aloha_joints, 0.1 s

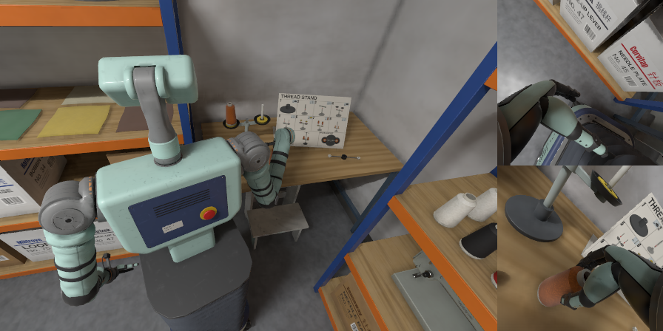R joints 2 15 52 116 57 -106 21, 308 -555 851, 0 0 -100, 88 -48 0, 45, tips 13 9 105, 18 67 105, 3 66 105. L joints -10 18 -6 53 94 -47 31, 195 261 505, 6 -90 -43, -42 -42 81, 81, tips 13 10 103, 18 -89 104, 3 -89 105. Torso joints 263. Base. Camera -426 37 1657, 61 -36 -70, -46 -89 6
[-0.177, 0.312, -0.097, 0.923, 1.641, -0.814, 0.534, 1.00, 0.013, 0.010, 0.103, 0.018, -0.089, 0.104, 0.003, -0.089, 0.105, 0.029, 0.255, 0.911, 2.020, 1.002, -1.851, 0.371, 0.56, 0.013, 0.009, 0.105, 0.018, 0.067, 0.105, 0.003, 0.066, 0.105, 0.263, 0.000, 0.000, 0.000]

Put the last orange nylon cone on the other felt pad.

[-0.177, 0.312, -0.097, 0.923, 1.641, -0.814, 0.534, 1.00, 0.013, 0.010, 0.103, 0.018, -0.089, 0.104, 0.003, -0.089, 0.105, 0.029, 0.255, 0.911, 2.020, 1.002, -1.852, 0.371, 0.49, 0.013, 0.013, 0.105, 0.018, 0.068, 0.105, 0.003, 0.061, 0.105, 0.263, 0.000, 0.000, 0.000]
